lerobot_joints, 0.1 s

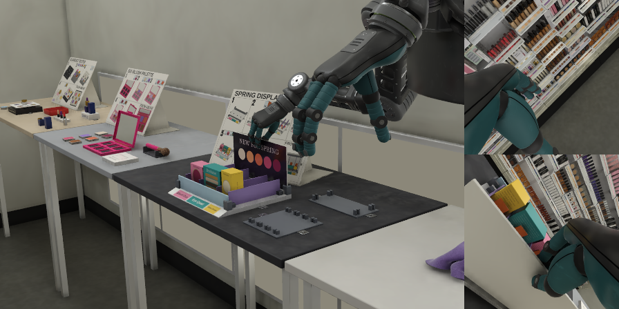R joints -34 31 74 74 83 -67 -100, 141 -817 151, 19 -42 -89, 96 25 8, 0, tips 15 38 124, 23 52 125, 6 53 125, -10 43 56. L joints 32 61 -11 132 58 -98 42, 460 302 433, 0 0 -100, -100 0 0, 96, tips 15 12 123, 21 -106 124, 4 -106 125, -12 -107 122. Torso joints 531. Base. Camera 841 990 617, -31 -92 -25, -94 33 -4
{"right_j1.pos": -33.6, "right_j2.pos": 30.6, "right_j3.pos": 73.8, "right_j4.pos": 74.2, "right_j5.pos": 82.8, "right_j6.pos": -66.7, "right_j7.pos": -100.1, "right_grip.pos": 0, "right_thumb_x.pos": 14.9, "right_thumb_y.pos": 38.3, "right_thumb_z.pos": 123.8, "right_index_x.pos": 23.4, "right_index_y.pos": 52.2, "right_index_z.pos": 125.1, "right_middle_x.pos": 6.2, "right_middle_y.pos": 53.3, "right_middle_z.pos": 124.6, "right_ring_x.pos": -9.9, "right_ring_y.pos": 42.8, "right_ring_z.pos": 55.8, "left_j1.pos": 32.5, "left_j2.pos": 61.4, "left_j3.pos": -11.4, "left_j4.pos": 132.1, "left_j5.pos": 58.2, "left_j6.pos": -97.7, "left_j7.pos": 41.7, "left_grip.pos": 100, "left_thumb_x.pos": 15.1, "left_thumb_y.pos": 12.0, "left_thumb_z.pos": 123.1, "left_index_x.pos": 21.1, "left_index_y.pos": -105.7, "left_index_z.pos": 124.2, "left_middle_x.pos": 4.0, "left_middle_y.pos": -106.2, "left_middle_z.pos": 125.3, "left_ring_x.pos": -12.5, "left_ring_y.pos": -106.9, "left_ring_z.pos": 121.5, "t1.pos": 530.9, "forward.pos": 0.0, "left.pos": 0.0, "turn_left.pos": 0.0}

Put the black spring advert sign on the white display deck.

{"right_j1.pos": -33.6, "right_j2.pos": 30.8, "right_j3.pos": 73.6, "right_j4.pos": 73.7, "right_j5.pos": 82.8, "right_j6.pos": -67.0, "right_j7.pos": -99.9, "right_grip.pos": 0, "right_thumb_x.pos": 16.3, "right_thumb_y.pos": 51.0, "right_thumb_z.pos": 119.2, "right_index_x.pos": 21.9, "right_index_y.pos": 45.8, "right_index_z.pos": 122.5, "right_middle_x.pos": 5.7, "right_middle_y.pos": 47.5, "right_middle_z.pos": 121.7, "right_ring_x.pos": -9.9, "right_ring_y.pos": 42.8, "right_ring_z.pos": 55.7, "left_j1.pos": 32.4, "left_j2.pos": 61.4, "left_j3.pos": -11.4, "left_j4.pos": 132.1, "left_j5.pos": 58.2, "left_j6.pos": -97.7, "left_j7.pos": 41.7, "left_grip.pos": 100, "left_thumb_x.pos": 15.1, "left_thumb_y.pos": 12.0, "left_thumb_z.pos": 123.1, "left_index_x.pos": 21.1, "left_index_y.pos": -105.7, "left_index_z.pos": 124.2, "left_middle_x.pos": 4.0, "left_middle_y.pos": -106.2, "left_middle_z.pos": 125.3, "left_ring_x.pos": -12.5, "left_ring_y.pos": -106.9, "left_ring_z.pos": 121.5, "t1.pos": 530.9, "forward.pos": 0.0, "left.pos": 0.0, "turn_left.pos": 0.0}
